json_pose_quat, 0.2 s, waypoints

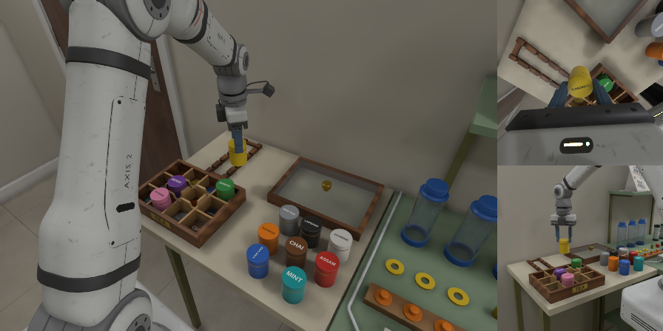R 563 192 152, 0 -1 -100, -67 -74 1, 47. Base. Camera 53 -271 627, 60 50 -63, 61 -79 -5
{"arm": {"position": [0.563, 0.192, 0.152], "rotation": [0.004, 0.933, -0.359, -0.001], "gripper": 0.047}, "base": [0.000, 0.000, 0.000]}

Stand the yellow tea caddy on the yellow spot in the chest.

{"arm": {"position": [0.527, 0.235, 0.153], "rotation": [0.002, 0.933, -0.359, -0.003], "gripper": 0.043}}
